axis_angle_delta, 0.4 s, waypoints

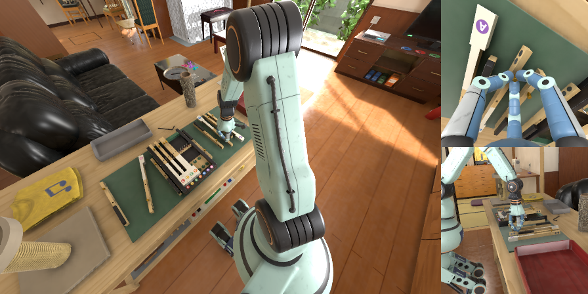R 369 -214 46, 0 0 -100, 5 100 0, 5, tips 0 -10 147, 10 5 148, -9 5 147. Base. Camera 28 159 673, 41 -40 -82, -70 -71 0

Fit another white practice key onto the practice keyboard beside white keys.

position: 0.0 0.3 -0.1; rotation: 0.57 -0.56 -0.60 0.3; gripper: 0.0; thumb: 0.0 1.1 -0.3; index: -1.3 -0.6 -0.8; middle: 1.0 -0.5 -0.4
base: 0.0 -0.1 0.0
